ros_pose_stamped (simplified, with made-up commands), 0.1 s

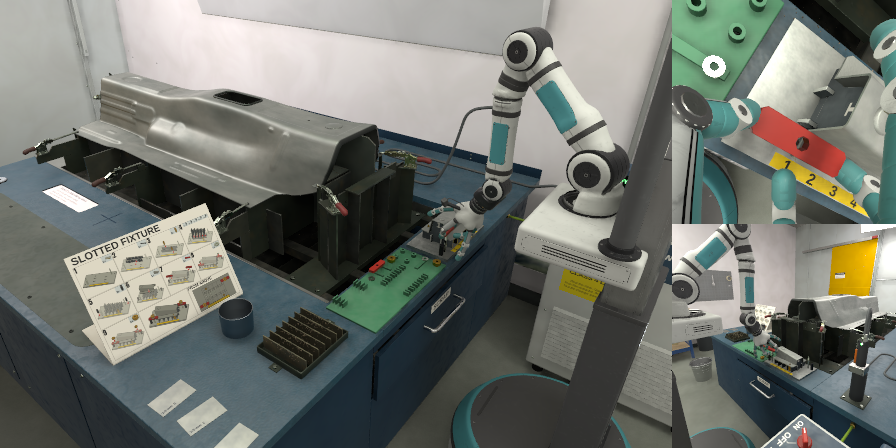R 456 -50 95, 53 -2 -85, -28 -95 -15, 54, tips 0 -38 146, 89 -29 145, 27 39 147, -11 16 140, -89 -29 145. Base. Camera -166 1357 996, 54 -68 -50, -78 -62 0
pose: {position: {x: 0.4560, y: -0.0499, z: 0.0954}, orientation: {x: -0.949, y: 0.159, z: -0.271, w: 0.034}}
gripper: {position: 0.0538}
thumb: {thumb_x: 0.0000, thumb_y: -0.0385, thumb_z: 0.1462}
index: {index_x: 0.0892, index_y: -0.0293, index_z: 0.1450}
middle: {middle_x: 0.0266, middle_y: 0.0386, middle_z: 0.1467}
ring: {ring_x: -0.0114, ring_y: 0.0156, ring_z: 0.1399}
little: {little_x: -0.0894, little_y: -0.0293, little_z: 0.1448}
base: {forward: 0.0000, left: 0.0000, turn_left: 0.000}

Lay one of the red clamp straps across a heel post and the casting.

pose: {position: {x: 0.4562, y: -0.0500, z: 0.0897}, orientation: {x: -0.947, y: 0.160, z: -0.275, w: 0.040}}
gripper: {position: 0.0386}
thumb: {thumb_x: 0.0000, thumb_y: -0.0184, thumb_z: 0.1382}
index: {index_x: 0.0894, index_y: -0.0292, index_z: 0.1448}
middle: {middle_x: 0.0127, middle_y: 0.0095, middle_z: 0.1347}
ring: {ring_x: -0.0110, ring_y: 0.0150, ring_z: 0.1392}
little: {little_x: -0.0895, little_y: -0.0292, little_z: 0.1447}
